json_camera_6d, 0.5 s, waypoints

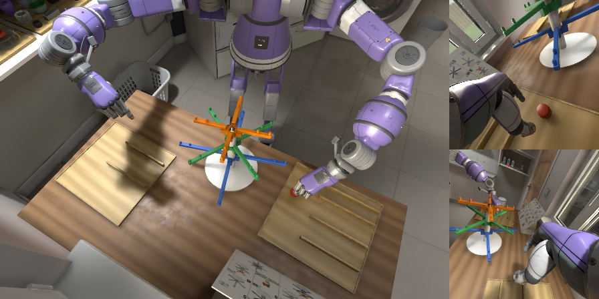R -297 -117 774, 26 43 86, 63 60 -49, 29, tips 15 16 125, 15 77 125, 6 43 74, -10 40 66. L 277 137 884, 1 52 86, 93 -33 19, 32, tips 15 -14 124, 15 -79 126, 6 -43 75, -10 -40 66. Base. Camera 918, -1 -51 -86
{"right": {"position": [-0.297, -0.117, 0.774], "rotation": [0.733, -0.671, 0.112, 0.628, 0.604, -0.490], "gripper": 0.029, "thumb": [0.015, 0.016, 0.125], "index": [0.015, 0.077, 0.125], "middle": [0.006, 0.043, 0.074], "ring": [-0.010, 0.040, 0.066]}, "left": {"position": [0.277, 0.137, 0.884], "rotation": [-0.376, -0.791, 0.482, 0.927, -0.325, 0.189], "gripper": 0.032, "thumb": [0.015, -0.014, 0.124], "index": [0.015, -0.079, 0.126], "middle": [0.006, -0.043, 0.075], "ring": [-0.010, -0.040, 0.066]}, "base": [0.000, 0.000, 0.000]}

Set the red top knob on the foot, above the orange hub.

{"right": {"position": [-0.297, -0.117, 0.774], "rotation": [0.733, -0.671, 0.112, 0.628, 0.605, -0.490], "gripper": 0.029, "thumb": [0.015, 0.016, 0.125], "index": [0.015, 0.077, 0.125], "middle": [0.006, 0.044, 0.074], "ring": [-0.010, 0.040, 0.067]}, "left": {"position": [0.260, 0.146, 0.930], "rotation": [-0.376, -0.791, 0.483, 0.927, -0.325, 0.189], "gripper": 0.032, "thumb": [0.015, -0.014, 0.124], "index": [0.015, -0.080, 0.126], "middle": [0.006, -0.044, 0.075], "ring": [-0.010, -0.040, 0.066]}, "base": [0.000, 0.000, 0.000]}
